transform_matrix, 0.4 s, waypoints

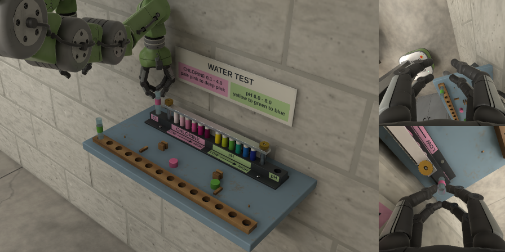R 642 41 96, 0 0 -100, -82 57 0, 12, tips 19 -14 146, 18 14 146, -18 6 144, -18 -6 144. L 494 244 155, 0 0 -100, 94 -34 0, 34, tips 19 25 147, 18 -25 147, -18 -25 147, -18 25 147. Base. Camera -230 -861 770, 63 56 -54, 66 -75 1
right matrix: -0.571 -0.821 0.002 0.642 -0.821 0.571 -0.002 0.041 0.000 -0.003 -1.000 0.096; gripper: 0.012; thumb: 0.019 -0.014 0.146; index: 0.018 0.014 0.146; middle: -0.018 0.006 0.144; ring: -0.018 -0.006 0.144
left matrix: 0.339 0.941 -0.002 0.494 0.941 -0.339 -0.001 0.244 -0.002 -0.001 -1.000 0.155; gripper: 0.034; thumb: 0.019 0.025 0.147; index: 0.018 -0.025 0.147; middle: -0.018 -0.025 0.147; ring: -0.018 0.025 0.147
base: 0.000 0.000 0.000

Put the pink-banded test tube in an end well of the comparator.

right matrix: -0.571 -0.821 -0.001 0.640 -0.821 0.571 -0.003 0.041 0.003 -0.001 -1.000 0.080; gripper: 0.000; thumb: 0.019 -0.003 0.142; index: 0.018 -0.003 0.140; middle: -0.018 -0.004 0.140; ring: -0.018 0.004 0.140
left matrix: 0.339 0.941 -0.002 0.494 0.941 -0.339 0.000 0.244 -0.001 -0.002 -1.000 0.155; middle: -0.018 -0.024 0.147
